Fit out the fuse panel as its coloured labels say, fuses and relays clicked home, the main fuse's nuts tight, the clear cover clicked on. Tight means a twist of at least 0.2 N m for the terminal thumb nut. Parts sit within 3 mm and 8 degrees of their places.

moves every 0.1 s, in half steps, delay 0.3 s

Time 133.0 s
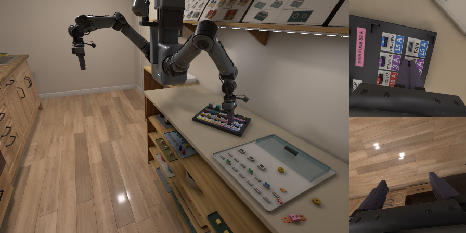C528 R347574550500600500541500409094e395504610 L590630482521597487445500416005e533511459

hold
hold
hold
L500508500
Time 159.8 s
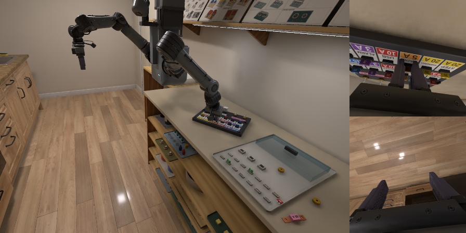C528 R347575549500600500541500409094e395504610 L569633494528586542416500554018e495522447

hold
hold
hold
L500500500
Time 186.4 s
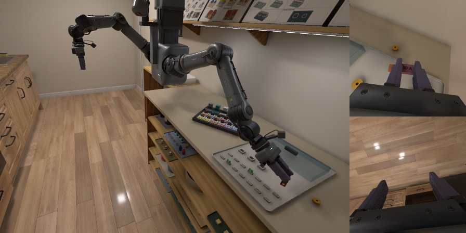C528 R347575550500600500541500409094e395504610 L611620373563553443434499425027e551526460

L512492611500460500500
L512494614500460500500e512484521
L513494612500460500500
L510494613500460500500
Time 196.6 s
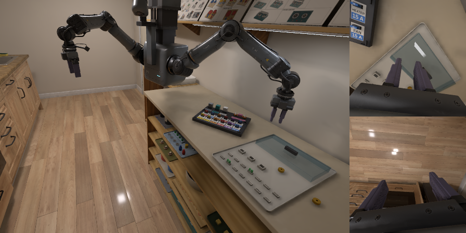C528 R356575505500600500567500426094e384504577 L633608443500600500588500452039e570508490

L476540382498552499500
L478548386498552499500
L480554390498552499500
L482558408498546499500
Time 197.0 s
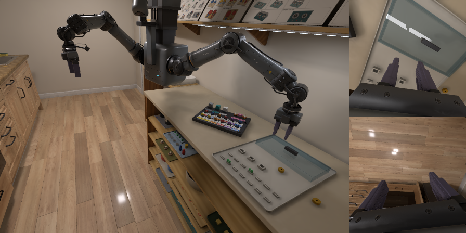C528 R356575505500600500567500426094e384504577 L628615418500600500563501423040e569522474

L485560431498540499500
L491556457500534500500
L498546479499526502500
L500524490497514500500
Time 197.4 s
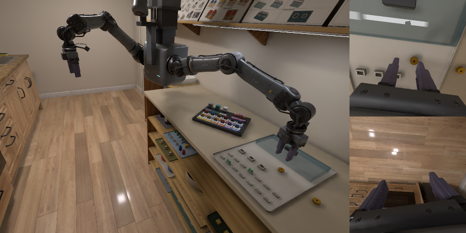C528 R356574505500600500567500426094e384504577 L624628398500600500532500405040e568544463

L501508496
hold
hold
L500508500500502500500
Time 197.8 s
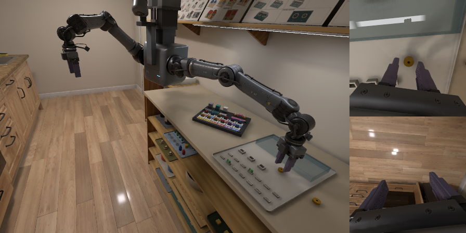C528 R356574505500600500567500426094e384504577 L623634395500600500520500402040e568553462

L500516500500506500500
L502520501
L503516500
L500510500
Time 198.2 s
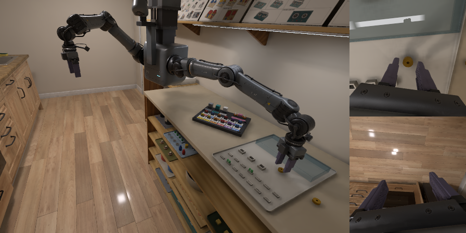C528 R356575505500600500567500426094e384504577 L623636395500600500518500402040e569554462

hold
hold
L500500500500500500460
L500500500
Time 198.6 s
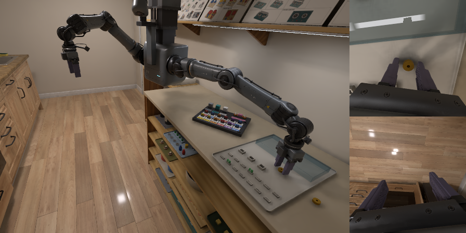C528 R356575505500600500567500426094e384504577 L624638395500600500518500402040e569556462

hold
hold
hold
hold
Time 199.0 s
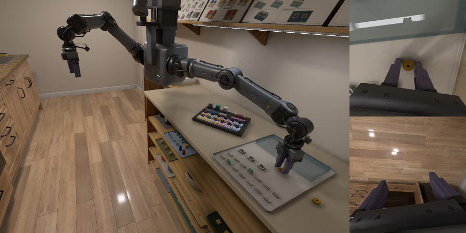C528 R356575505500600500567500426094e384504577 L624638395500600500518500402023e569556462

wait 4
L498500499
hold
hold
hold
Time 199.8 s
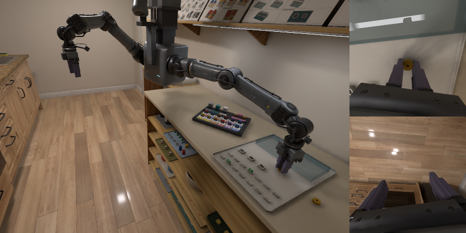C528 R356575505500600500567500426094e384504577 L624638395500600500518500402023e569556461

L500488497
L500474500500498500500
L497456515500490500500
L495446535500482500500
L493444561501474498500
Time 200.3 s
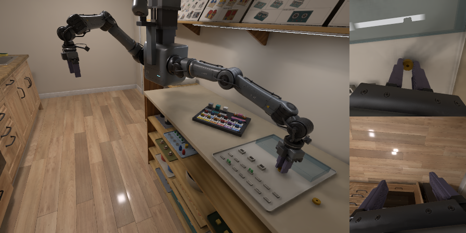C528 R356575506500600500567500426094e384504577 L623636394500600500518500402023e568554461

L489454588503470500500e486380537
L487464601502470501500e483392544
L487472604502470501500e485408548
L485478604502470501500e487420550
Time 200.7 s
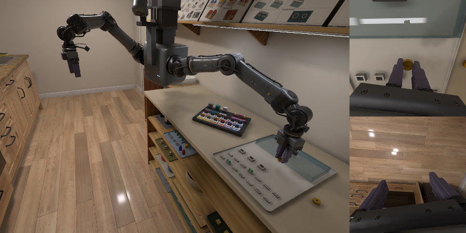C528 R356575505500600500567500426094e383504577 L622625405501600500533499406023e566529467

L486480603502470501500e487432550
L486486606502470501500e486440551
L485488604500470500500e487446552
L486490603500470500500e488452551
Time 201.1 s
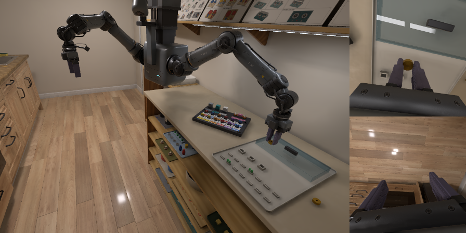C528 R356574505500600500567500426094e383504577 L619620427500600500554500416023e563511478

L487492604502470501500e488458551
L485492604502470501500e490462549
L485494604502470501500e482466539
L486496606500470500500e466476503
